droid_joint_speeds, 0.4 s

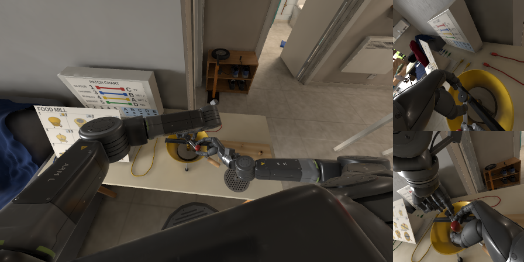R joints 14 58 -68 122 -43 -36 162, 360 -117 897, 34 81 -47, 92 -39 0, 25, tips 15 25 124, 24 64 126, 6 67 125, -10 40 66, -22 39 59. L joints 71 -10 -97 74 45 -107 132, 432 -81 910, 0 0 -100, -66 -75 0, 44, tips 15 -17 124, 24 -76 125, 7 -76 125, -10 -40 66, -21 -39 59. Torso joints 384. Base. Head -16 54. Camera 62 -23 1466, 56 -16 -81, -27 -96 0

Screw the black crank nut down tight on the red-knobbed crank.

[-0.08, 0.01, 0.13, 0.00, 0.05, 0.08, -0.07, 0.82, 0.000, -0.001, 0.000, 0.000, -0.004, -0.002, 0.000, -0.012, 0.000, 0.000, 0.000, 0.000, 0.000, 0.000, 0.000, 0.00, 0.00, 0.00, -0.01, 0.00, 0.01, 0.00, 0.54, 0.000, 0.000, 0.000, 0.000, 0.000, 0.000, 0.000, 0.000, 0.000, 0.000, 0.000, 0.000, 0.000, 0.000, 0.000, 0.003, 0.000, 0.000, 0.000, 0.00, 0.00]
